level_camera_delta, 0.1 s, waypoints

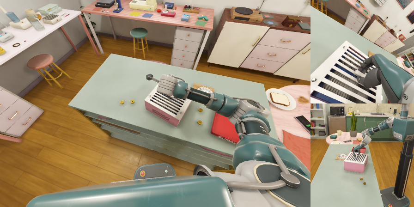R 91 536 393, -1 100 1, 56 0 83, 10, tips 15 33 124, 24 58 125, 7 58 125, -10 40 60, -21 40 54. Base. Head -5 58. Camera 667, 0 85 53, 100 0 0

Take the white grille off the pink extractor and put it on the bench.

R500494500500500500490t501514495i499495498m499492497r500500499l500500499 B500500500 E501499
